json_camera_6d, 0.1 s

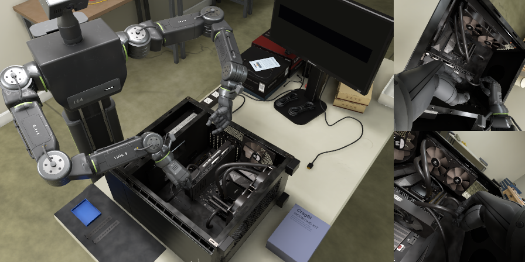R -40 184 1179, 16 66 74, 75 41 -53, 2, tips 13 30 105, 19 41 104, 5 47 105, -8 37 47, -18 35 42. L 53 -12 1179, -72 67 -18, -46 -65 -61, 18, tips 13 -18 104, 12 -61 105, 5 -36 62, -8 -34 55, -18 -33 50. Base. Camera 1169, -2 -68 -73
{"right": {"position": [-0.040, 0.184, 1.179], "rotation": [0.648, -0.631, 0.427, 0.745, 0.411, -0.525], "gripper": 0.002, "thumb": [0.013, 0.030, 0.105], "index": [0.019, 0.041, 0.104], "middle": [0.005, 0.047, 0.105], "ring": [-0.008, 0.037, 0.047], "little": [-0.018, 0.035, 0.042]}, "left": {"position": [0.053, -0.012, 1.179], "rotation": [0.524, 0.354, -0.775, -0.458, -0.650, -0.606], "gripper": 0.018, "thumb": [0.013, -0.018, 0.104], "index": [0.012, -0.061, 0.105], "middle": [0.005, -0.036, 0.062], "ring": [-0.008, -0.034, 0.055], "little": [-0.018, -0.033, 0.050]}, "base": [0.000, 0.000, 0.000]}

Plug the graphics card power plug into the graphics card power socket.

{"right": {"position": [-0.039, 0.184, 1.179], "rotation": [0.661, -0.625, 0.415, 0.734, 0.426, -0.529], "gripper": 0.000, "thumb": [0.013, 0.040, 0.101], "index": [0.019, 0.040, 0.103], "middle": [0.005, 0.042, 0.103], "ring": [-0.008, 0.037, 0.046], "little": [-0.018, 0.035, 0.042]}, "left": {"position": [0.053, -0.012, 1.179], "rotation": [0.523, 0.354, -0.775, -0.458, -0.650, -0.606], "gripper": 0.019, "thumb": [0.013, -0.018, 0.104], "index": [0.012, -0.061, 0.105], "middle": [0.005, -0.036, 0.062], "ring": [-0.009, -0.034, 0.055], "little": [-0.018, -0.033, 0.049]}, "base": [0.000, 0.000, 0.000]}
